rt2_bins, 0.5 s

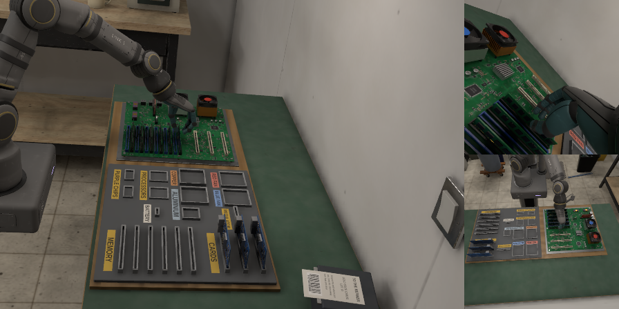R 503 236 66, 0 0 -100, 100 0 0, 10, tips 13 28 104, 20 51 105, 6 51 105. Base. Camera 381 -1149 798, 17 85 -49, 98 -12 13

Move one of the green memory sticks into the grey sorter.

0 128 128 120 128 128 128 225 128 129 128 128 127 128 128 128 128 128 128 128
